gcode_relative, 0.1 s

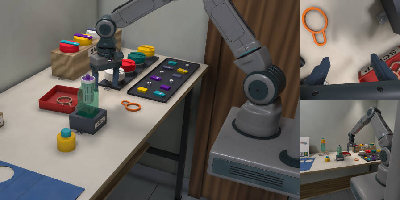R 613 37 84, 1 1 -100, 47 88 1, 76. Base. Camera -27 1347 746, 30 -85 -44, -93 -36 6

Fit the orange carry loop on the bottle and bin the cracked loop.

G91 G1 X-20.6 Y-6.8 Z-3.5 A0.0 B0.1 C2.2 S76.2
